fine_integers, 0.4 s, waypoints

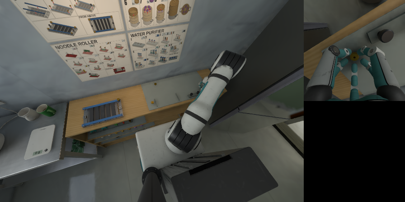R 445 -506 834, 0 0 -100, 99 13 0, 36, tips 0 -26 147, 24 -8 147, 15 21 146, -15 21 146, -25 -8 147. Base. Camera 7 163 1631, 49 -15 -86, -30 -96 0
44495,-50644,83427,-20696,-23580,15,3553,0,-2605,14655,2419,-795,14672,1482,2097,14645,-1491,2077,14632,-2477,-833,14680,0,0,0

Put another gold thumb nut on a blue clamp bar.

44510,-50588,82342,-20716,-23591,23,3546,0,-2573,14639,2454,-741,14632,1540,2174,14628,-1548,2020,14648,-2488,-844,14684,4,5,0
